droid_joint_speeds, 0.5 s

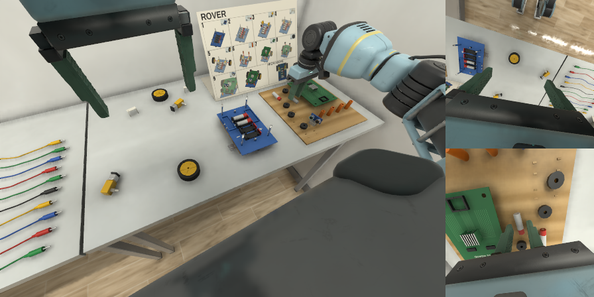R joints 108 58 -72 59 81 -90 -3, 581 -555 783, 0 0 -100, -4 100 0, 29. L joints 148 6 -80 87 -65 103 -94, 431 -34 1059, 0 0 -100, 0 100 0, 110. Torso joints 307. Base. Camera 210 -34 1198, 52 -27 -81, -46 -89 0

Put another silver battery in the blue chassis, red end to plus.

[-0.04, -0.01, 0.00, -0.02, 0.00, 0.04, -0.01, 0.74, 0.00, 0.00, 0.00, 0.00, 0.00, 0.00, 0.00, 0.00, 0.000, 0.000, 0.000, 0.000]
